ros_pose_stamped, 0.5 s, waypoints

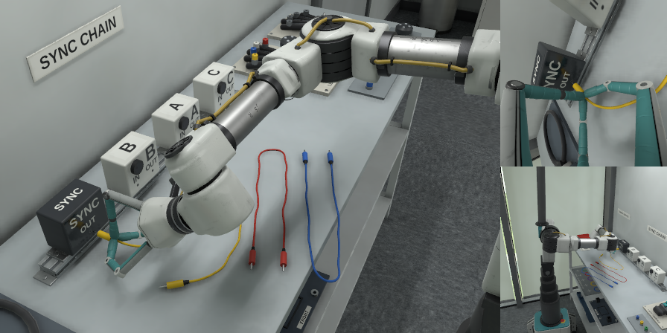R 637 220 35, 77 16 -62, -63 4 -78, 0, tips 0 -4 164, 8 3 168, -7 3 167. Base. Camera 90 590 714, 42 -64 -64, -83 -55 0
pose: {position: {x: 0.6368, y: 0.2197, z: 0.0348}, orientation: {x: -0.648, y: 0.623, z: -0.249, w: 0.359}}
gripper: {position: 0.0005}
thumb: {thumb_x: 0.0000, thumb_y: -0.0037, thumb_z: 0.1640}
index: {index_x: 0.0079, index_y: 0.0028, index_z: 0.1675}
middle: {middle_x: -0.0073, middle_y: 0.0030, middle_z: 0.1673}
base: {forward: 0.0000, left: 0.0000, turn_left: 0.000}

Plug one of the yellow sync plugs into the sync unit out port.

pose: {position: {x: 0.6451, y: 0.2232, z: 0.0307}, orientation: {x: -0.644, y: 0.626, z: -0.250, w: 0.362}}
gripper: {position: 0.0000}
thumb: {thumb_x: 0.0000, thumb_y: -0.0022, thumb_z: 0.1632}
index: {index_x: -0.0010, index_y: -0.0004, index_z: 0.1623}
middle: {middle_x: 0.0004, middle_y: 0.0001, middle_z: 0.1634}
base: {forward: 0.0000, left: -0.0002, turn_left: 0.000}
